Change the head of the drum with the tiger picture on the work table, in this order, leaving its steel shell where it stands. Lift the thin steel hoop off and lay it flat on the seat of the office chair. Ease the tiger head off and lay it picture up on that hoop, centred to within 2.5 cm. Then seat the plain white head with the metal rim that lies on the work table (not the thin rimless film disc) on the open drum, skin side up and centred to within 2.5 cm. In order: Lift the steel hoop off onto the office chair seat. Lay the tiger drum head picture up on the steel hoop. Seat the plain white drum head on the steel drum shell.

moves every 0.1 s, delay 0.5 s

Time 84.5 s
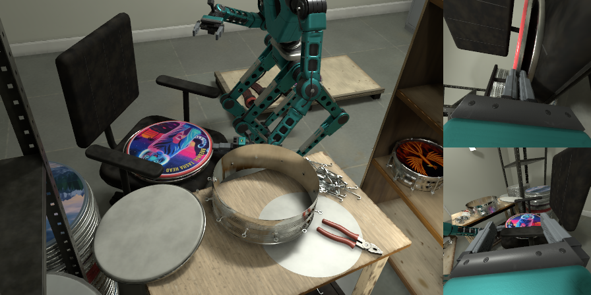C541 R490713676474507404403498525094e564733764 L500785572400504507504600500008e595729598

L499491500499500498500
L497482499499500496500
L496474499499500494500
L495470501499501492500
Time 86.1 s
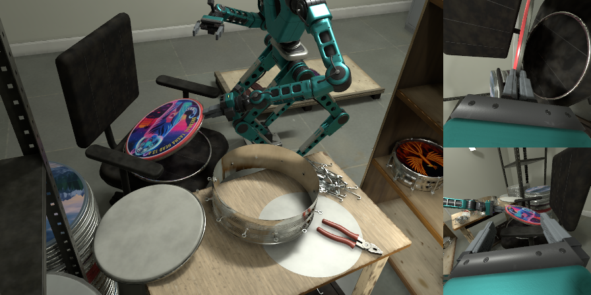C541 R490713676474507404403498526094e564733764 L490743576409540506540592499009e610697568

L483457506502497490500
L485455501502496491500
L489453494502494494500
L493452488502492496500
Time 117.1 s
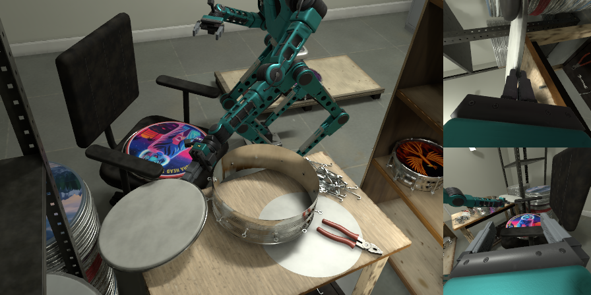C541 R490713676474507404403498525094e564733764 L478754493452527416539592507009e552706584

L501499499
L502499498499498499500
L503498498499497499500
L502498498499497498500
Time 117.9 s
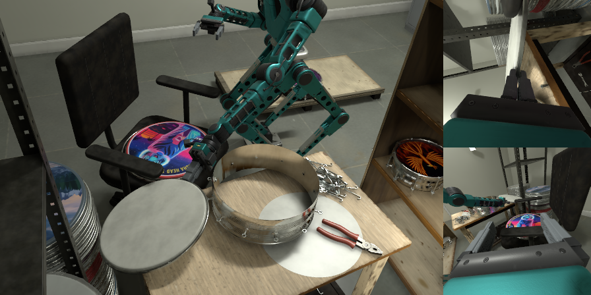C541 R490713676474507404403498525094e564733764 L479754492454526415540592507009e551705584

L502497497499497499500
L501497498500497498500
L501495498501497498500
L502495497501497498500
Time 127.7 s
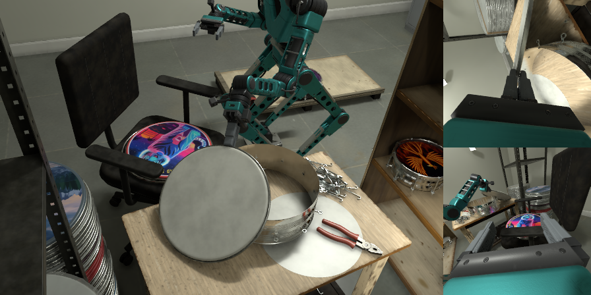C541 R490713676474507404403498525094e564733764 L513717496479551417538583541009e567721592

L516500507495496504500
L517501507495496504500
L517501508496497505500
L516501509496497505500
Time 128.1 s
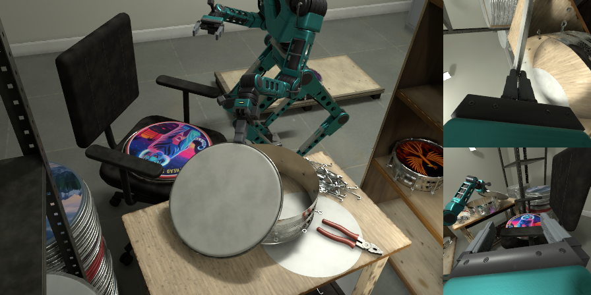C541 R490713676474507404403498525094e564733764 L521716499481546413535586538009e572725596

L515502509496497505500
L515503509496497504500
L516503509496497504500
L516504510497497504500
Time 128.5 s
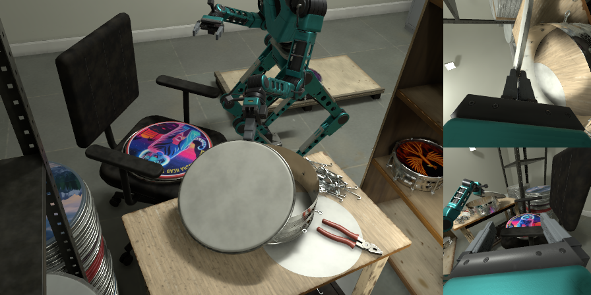C541 R490713676474507404403498525094e564733764 L529716502483538409527590533009e577730602

L515504510497498504500
L514505511497499504500
L514505511497499504500
L514505511497499503500
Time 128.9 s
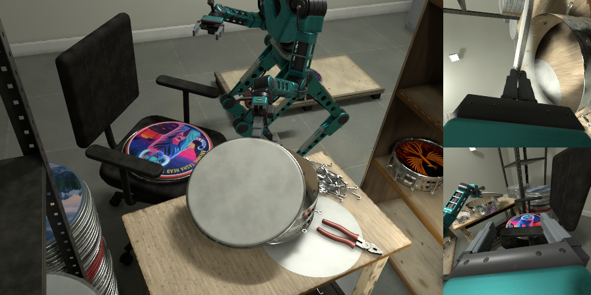C541 R490713676474507404403498525094e564733764 L536718507485531406518594528009e584734612

L513506511497499503500
L512507510497499502500e506503521
L511506510497499502500
L509505509497499502500
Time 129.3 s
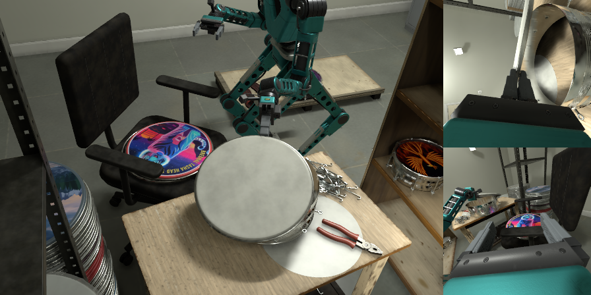C541 R490713676474507404403498525094e564733764 L542719511485526405513596524009e588736618

L508505508
L507505507498500501500
L505504505e510499506
L503502504499499501500e511499501
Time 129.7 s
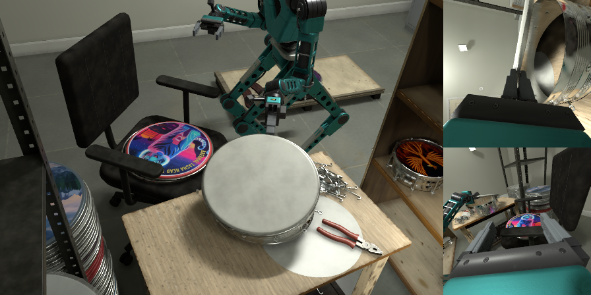C541 R490713676474507404403498525094e564733764 L547722516485521403508598520009e592737627

L502502502e507500501
L501501501e503500501
Le501500500
hold
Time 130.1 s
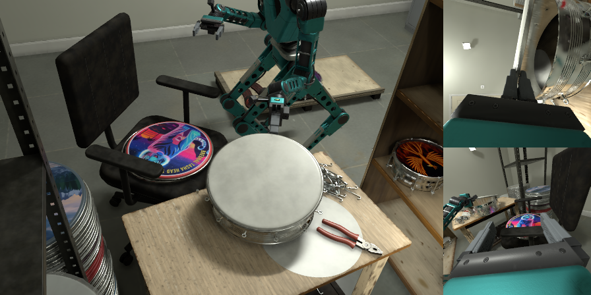C541 R490713676474507404403498525094e564733764 L551724520485517403506599516009e595737634

hold
hold
hold
hold
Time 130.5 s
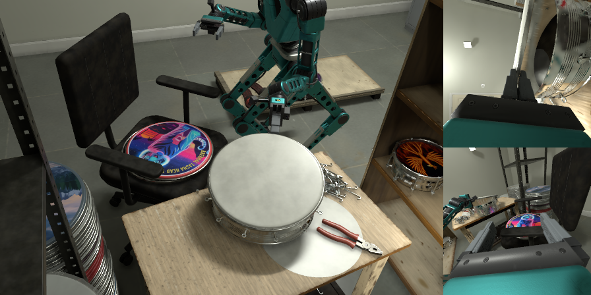C541 R490713676474507404403498525094e564733764 L551725520486516402505599515009e597737634

L501501500
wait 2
L500500500
hold
Le509499494
Le519498487
Le524496483
L500500500500501500500e525495482
L500500501e520495486
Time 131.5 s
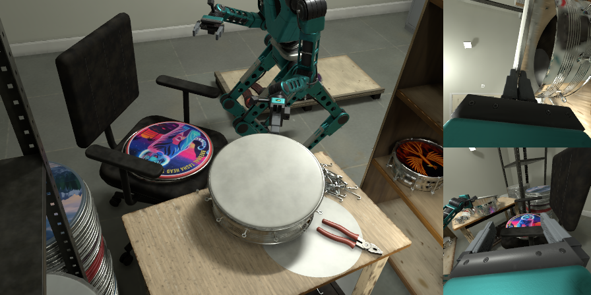C541 R490713676474507404403498525094e564733764 L552725520485516402505599515009e597737634

L500501502e512496493
L500502503499500501500e506498500
L500504504498500501500
L501505506498500501500
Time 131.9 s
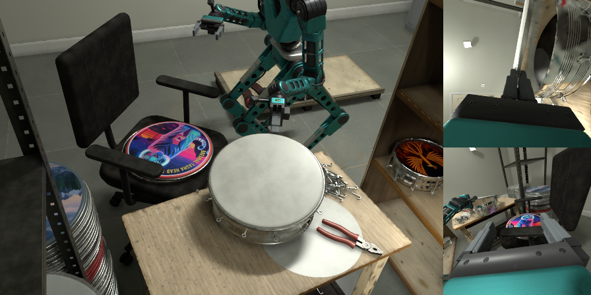C541 R490713676474507404403498525094e564733764 L552725520485516402505599516009e607736627

L501506506498500501500
L501507506497500501500
L501507506497500501500
L501507505497500501500
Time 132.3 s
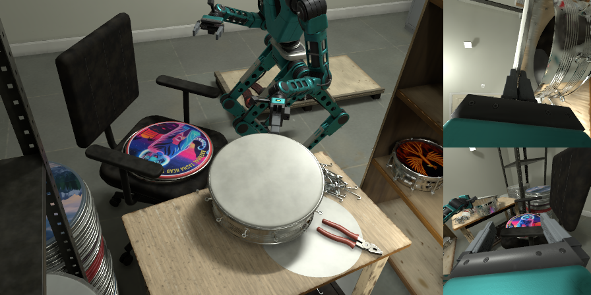C541 R490713676474507404403498525094e564733764 L552726521485515402504599515009e610735626

L501508504497500501500
L501508503497500501500
L500508503498500501500e498500507
L500508502498500501500e501500502
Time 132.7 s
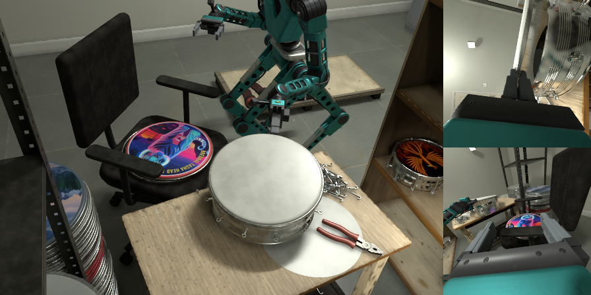C541 R490713676474507404403498525094e564733764 L552729524485511402503599510009e609735633

L500508502498500501500e503500500
L500506501e502499500
L500504501499500500500e500499500
L500503500
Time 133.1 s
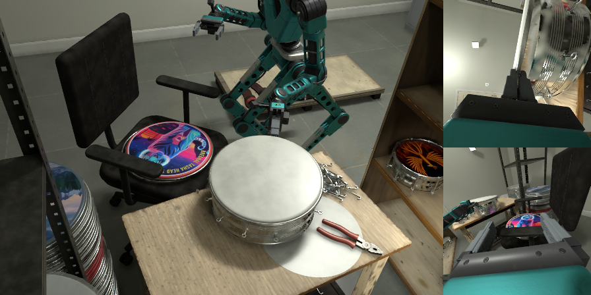C541 R490713676474507404403498525094e564733764 L552733526485506401502600506009e607735637

hold
L500500500
hold
hold
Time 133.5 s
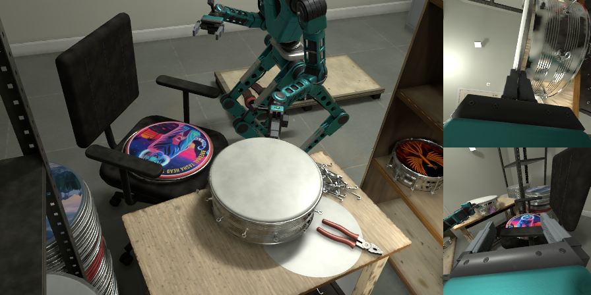C541 R490713676474507404403498525094e564733764 L552735526485503401501600503009e608735637

L500501500
L500503501500500500500
L500504501499500501500
L500505501499500501500
L500505500498500500500
L500505500498500500500
L500505500498500501500
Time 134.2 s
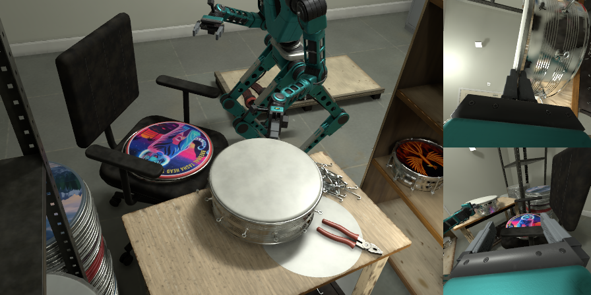C541 R490713676474507404403498525094e564733764 L552736526485503401501600503009e608735637

L500505500
L500504500499500500500
L500504500499500500500
hold
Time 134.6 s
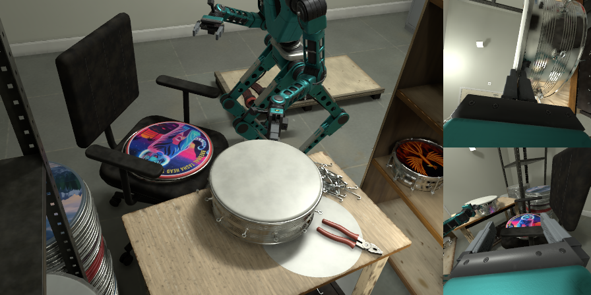C541 R490713676474507404403498525094e564733764 L553738527485500401500600500009e607735638

hold
L500500500500500500513
hold
hold
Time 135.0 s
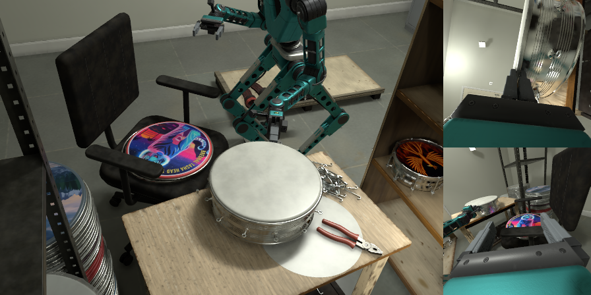C541 R490713676474507404403498525094e564733764 L553740527485498401500600498009e607735638

hold
hold
L501500505e505499501
L502501511500500500505e509498505
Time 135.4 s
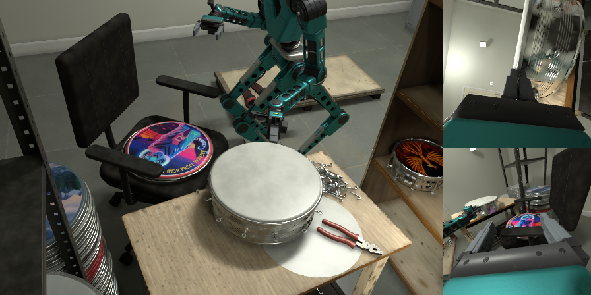C541 R490713676474507404403498525094e564733764 L552740527485497401500600497011e607735638

L503500516501500500500e512496507
L503498518502500500505e516495506
L504491519505501499500e520493505
L503483519509503498506e520493508
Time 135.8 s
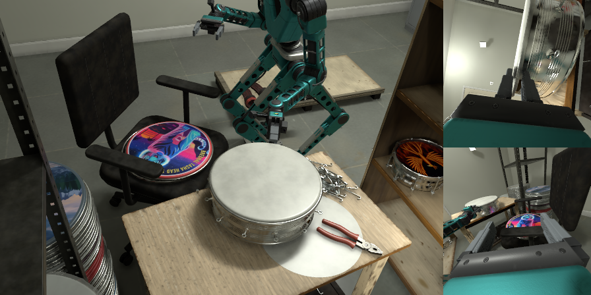C541 R490713676474507404403498525094e564733764 L552740527485497401500600497022e607735638

L503478520512503498500e519492506
L502477520513503497500
L501481517511504497500
L501487512508503498500
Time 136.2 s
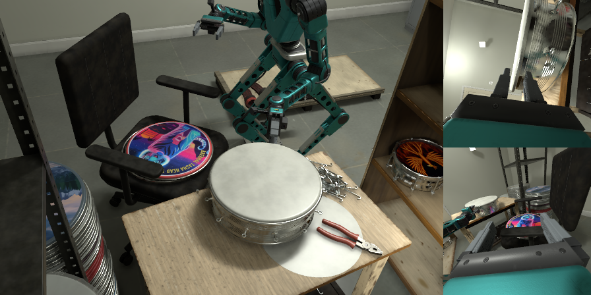C541 R490713676474507404403498525094e564733764 L553740533485499401499600499032e613734640

L500493506505501499500
L500497502502500500503
hold
hold
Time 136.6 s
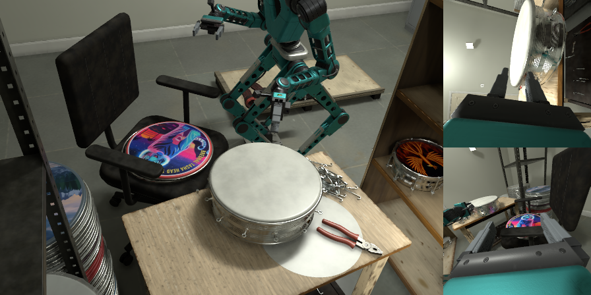C541 R490713676474507404403498525094e564733764 L555731542481516403503599516038e621730642

hold
hold
hold
hold
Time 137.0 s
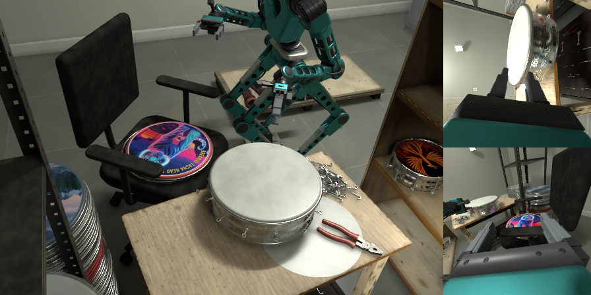C541 R490713676474507404403498525094e564733764 L555727545479524405505597524038e625729640

hold
hold
hold
hold
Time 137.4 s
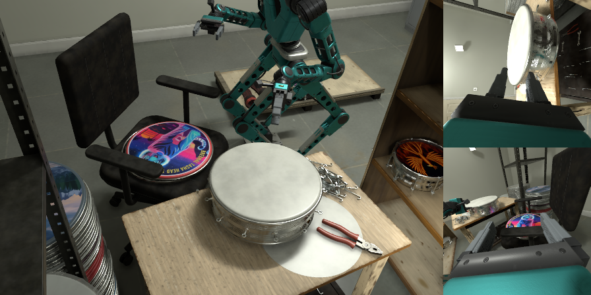C541 R490713676474507404403498525094e564733764 L555727545479524405505597524041e625729640

hold
hold
hold
hold
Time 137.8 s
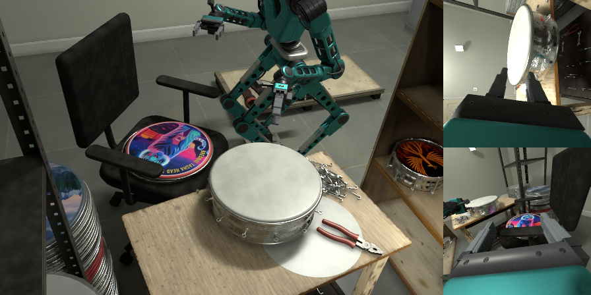C541 R490713676474507404403498525094e564733764 L555727545479524405505597524041e625729640

done
